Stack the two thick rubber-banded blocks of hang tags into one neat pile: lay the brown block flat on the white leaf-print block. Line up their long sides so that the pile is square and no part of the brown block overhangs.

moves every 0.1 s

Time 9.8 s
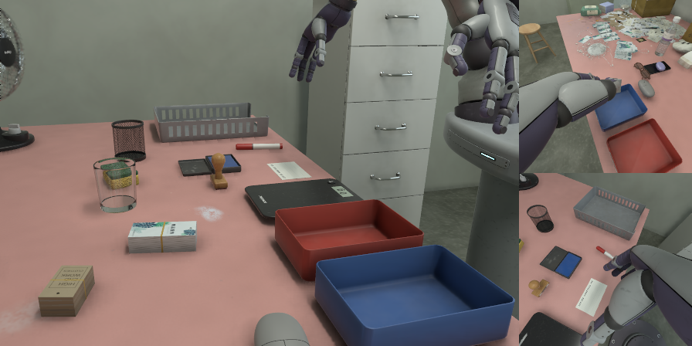C520 R527530522476588459468532589106t516488636i528615637m505616638r482616634 L562529410445583509484479596044t560409594i532353618m505345624r478340606

L457514494491512501500t505495490i501496495r500498498
L462513495490514503500t504496491i501493493
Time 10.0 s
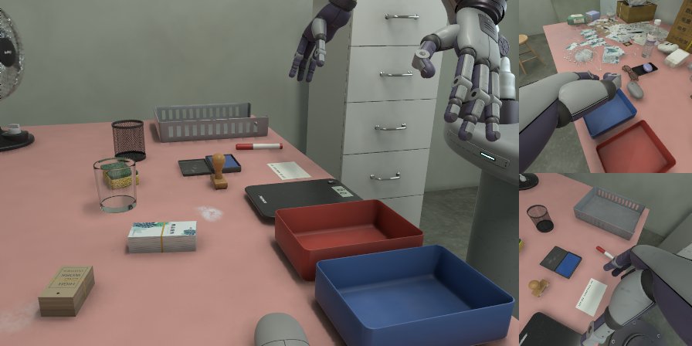C520 R527530522476588459468532589106t516488636i528615637m505616638r482616634 L555531409446584508491484598044t563407589i532351616m505343623r478339606

L467512495490514503500t501497494i501492492
L469511495490514503500t500498496i501493492
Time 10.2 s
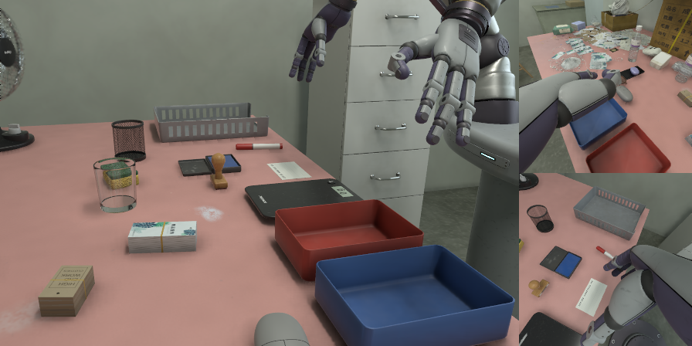C520 R527530522476588459468532589106t516488636i528615637m505616638r482616634 L546535408445583508505493600045t564404583i533344609m506342623r478338605

L468511495490515503500
L468511496490515503500t499499498
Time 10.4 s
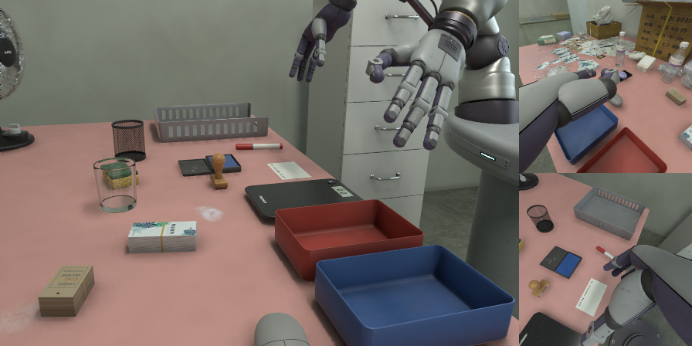C520 R527530522476588459468532589106t516488636i528615637m506616638r482616634 L539537407444583509517501599045t564403582i533342606m506342623r478338605

L468513495491515503500t496499498i500499499
L467513495492515503500t495499498
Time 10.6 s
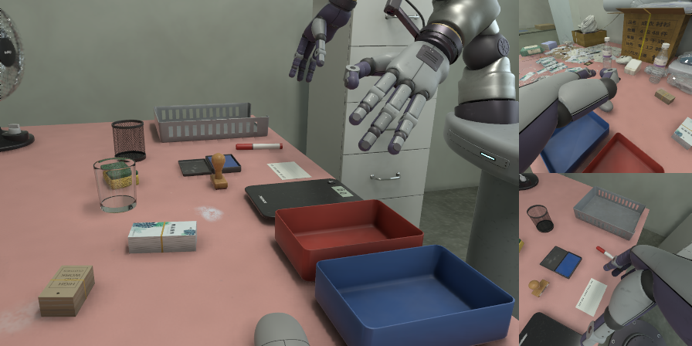C520 R527530522476588459468532589106t516488636i528615637m506616638r482616634 L531540406444582510528507596045t562403581i533341605m505342623r478338605

L466513494492515503500
L466513494492516503500
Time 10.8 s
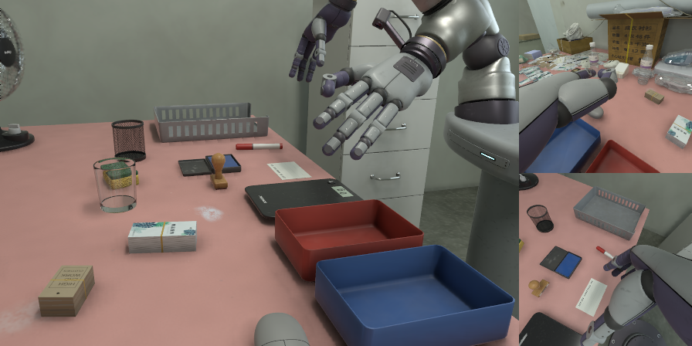C520 R527530522476588459468532589106t516488636i528615637m505616638r482616634 L524543405444582512539514591044t559402580i533341605m506342623r478338605

L465515494493516503500
L464515494493516502500t500499498
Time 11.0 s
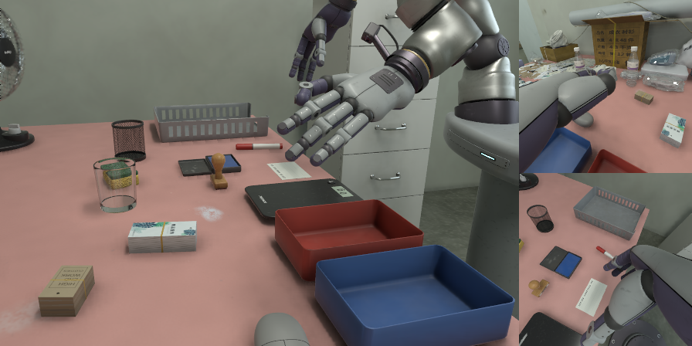C520 R527530522476588459468532589106t516488636i528615637m506616638r482616634 L516547404444582515550519585044t559402580i533341605m506342623r478338605

L465515494492515501500t501498496
L464515493492515501500t501498495
